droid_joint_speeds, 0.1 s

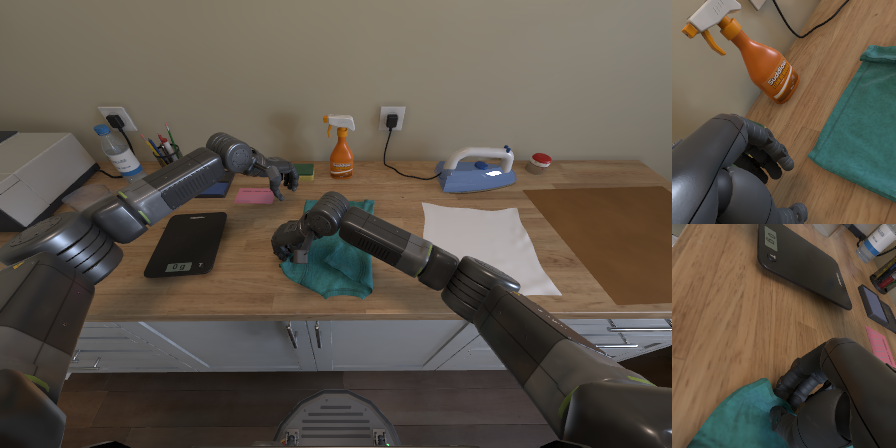R joints 53 8 -66 83 55 -63 -7, 449 119 925, 0 1 -100, 34 94 1, 0, tips 16 43 121, 21 58 124, 4 58 124, -13 56 122, -28 58 109. L joints 71 33 -72 72 72 -50 2, 628 143 1002, 7 -5 -100, -82 57 -9, 32, tips 15 -23 125, 21 -70 125, 4 -70 125, -12 -71 122, -28 -73 109. Torso joints 390. Base. Head 0 48. Camera 72 2 1480, 67 0 -74, 0 -100 0

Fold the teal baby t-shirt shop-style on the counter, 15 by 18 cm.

[-0.01, 0.03, 0.01, 0.03, 0.01, 0.00, 0.00, 1.00, 0.000, 0.000, 0.000, 0.000, 0.000, 0.000, 0.000, 0.000, 0.000, 0.000, 0.000, 0.000, 0.000, 0.000, 0.000, 0.00, 0.00, 0.00, 0.00, 0.00, 0.00, 0.00, 0.67, 0.000, 0.000, 0.000, 0.000, 0.000, 0.000, 0.000, 0.000, 0.000, 0.000, 0.000, 0.000, 0.000, 0.000, 0.000, 0.000, 0.000, 0.000, 0.00, 0.00, 0.00]
